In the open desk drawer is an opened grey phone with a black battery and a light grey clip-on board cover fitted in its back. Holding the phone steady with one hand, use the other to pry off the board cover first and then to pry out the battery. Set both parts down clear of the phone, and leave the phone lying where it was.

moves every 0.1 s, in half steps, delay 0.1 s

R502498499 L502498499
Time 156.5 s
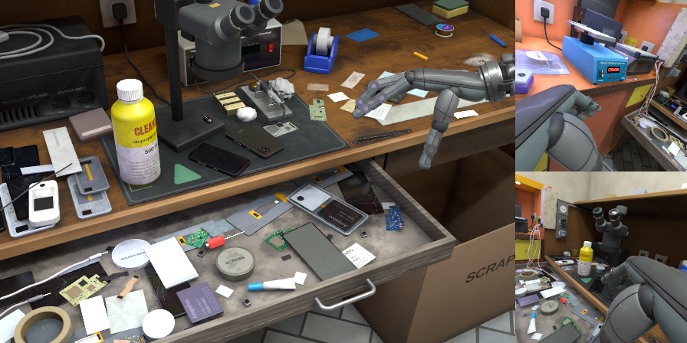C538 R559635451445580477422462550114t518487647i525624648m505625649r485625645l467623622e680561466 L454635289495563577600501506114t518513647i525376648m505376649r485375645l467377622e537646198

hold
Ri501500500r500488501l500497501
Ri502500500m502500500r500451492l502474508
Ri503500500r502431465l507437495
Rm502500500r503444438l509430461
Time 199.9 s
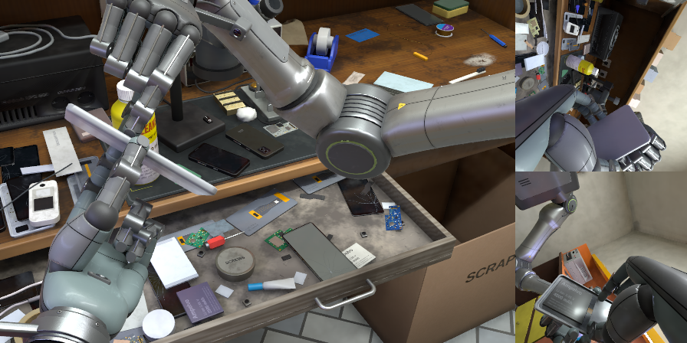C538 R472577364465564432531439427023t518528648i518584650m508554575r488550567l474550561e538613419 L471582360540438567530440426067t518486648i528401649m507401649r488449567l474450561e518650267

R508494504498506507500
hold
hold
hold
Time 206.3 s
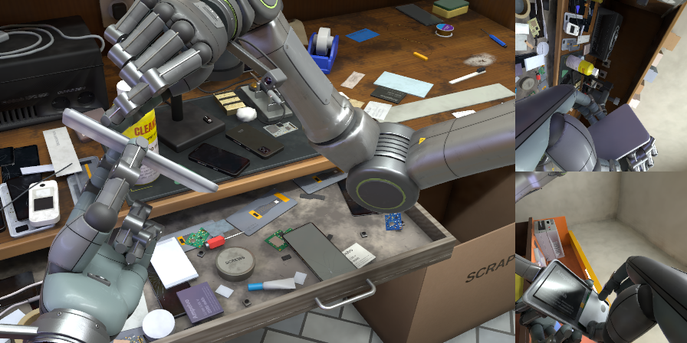C538 R469575364432543441521434428022t518529648i518585649m507553579r488549570l474548564e551629419 L471583359540438567531440426068t518486648i528401649m507401649r488449567l474450561e519650267

Rt500502499r500500501l501500501
Rm500499501
Rr500500501
Rr500500501
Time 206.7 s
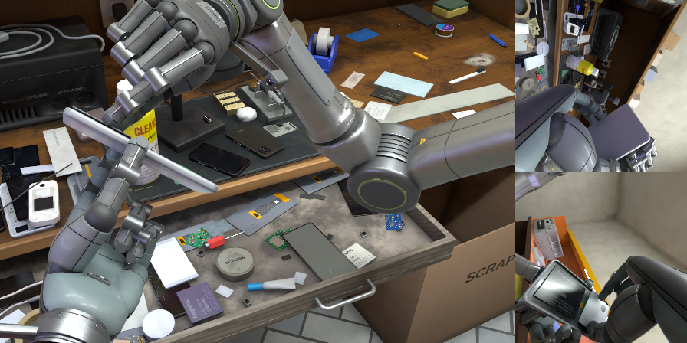C538 R469575365432543441521434428022t518529648i518585649m507553579r488549571l475548564e551629419 L471583359540438567531440426068t518486648i528401649m507401649r488449567l474450561e519650267

Rt500503500i500498500m500500501
Rt500502500 Lt502456489
R504496502t500498501i500501500m500500502r500500502l500499502
R504492505502500499500t500492501i500505500m500500505r500498503
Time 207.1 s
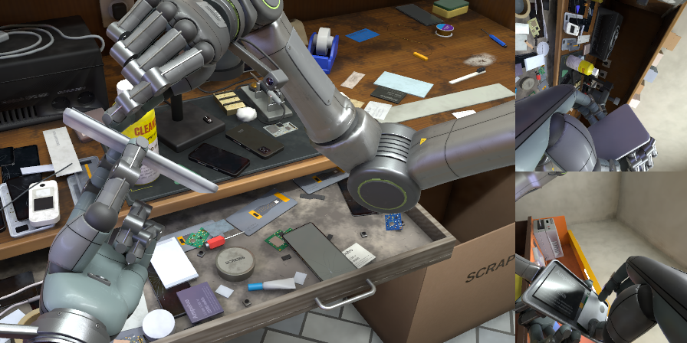C538 R469575365432543441521434428018t518532647i518583649m507552581r488549572l475548565e551629419 L471583359540438567530440426067t518486648i528401649m507401649r488449567l474450561e519650267

R503488508502494493500t500489501i500507500m500500506r500498504
R500484507505488486500t500491500i500506500m500500506r500499504l500500502
R498484507504482479500m500500503
R495484506506480475500r500500502l500500502
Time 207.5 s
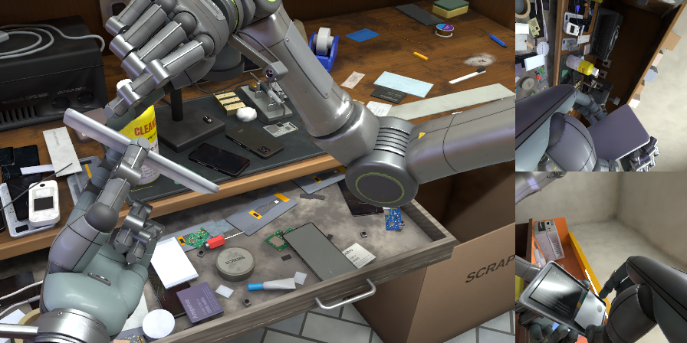C538 R469574366435546440521434428031t518522648i518590649m507552587r488547576l474547567e550626421 L471583359540438567531440426067t517486648i528401649m507401649r488449567l474450561e519650267

R493484508505480474500r500501502l500500502
R493484508508480474500
R493486508508480477500l501500501
R496486505507482480500l501499501
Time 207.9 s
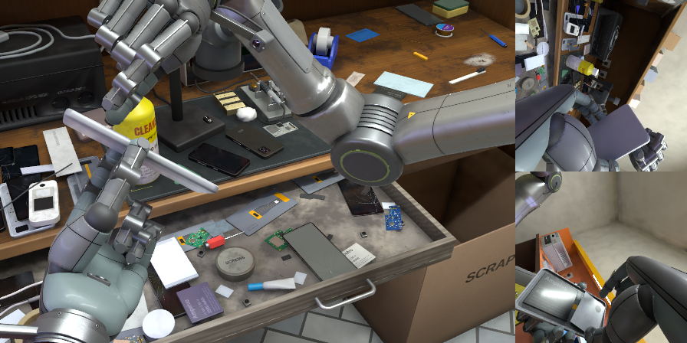C538 R468572367451557434520434428034t518520648i518591649m507552588r488548579l474547570e542616423 L471583359540438567531440426067t517486648i528401649m507401649r488449567l474450561e519650267

R497490502
R500494500501494492500
hold
hold
